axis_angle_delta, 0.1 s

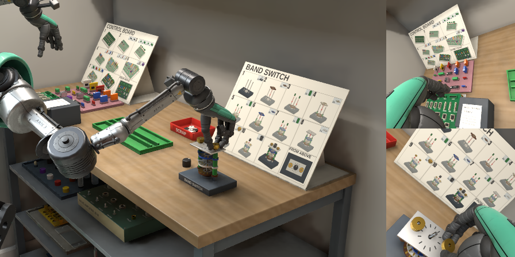R 247 -725 972, -1 1 -100, 86 -52 -1, 13, tips 15 34 124, 23 61 125, 6 63 125, -10 40 63, -21 39 57. L 506 -67 1127, 0 0 -100, -100 0 0, 96, tips 15 12 123, 21 -106 124, 4 -106 125, -13 -107 122, -28 -104 102. Base. Camera -1091 -1107 1525, 89 30 -34, 32 -95 1

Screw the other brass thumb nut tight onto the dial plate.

right position: 0.2 0.0 0.0; rotation: -0.01 0.00 -1.00 29.8; gripper: 0.0; thumb: 0.2 1.7 -0.6; index: -0.1 -0.6 -0.2; middle: 0.0 -0.9 -0.4; ring: 0.0 0.0 -0.2; little: 0.1 0.0 -0.2
left position: 0.1 0.0 0.0
base: 0.0 0.0 0.0
